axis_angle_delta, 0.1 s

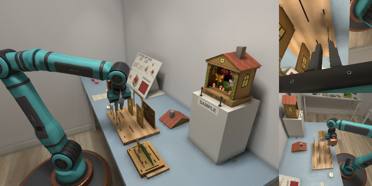R 361 -163 127, 3 29 -96, -99 11 0, 15. Camera 65 -889 587, 46 78 -44, 85 -52 -3

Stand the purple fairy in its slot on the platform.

position: 0.4 7.1 0.3; rotation: 0.00 -1.00 -0.02 0.5
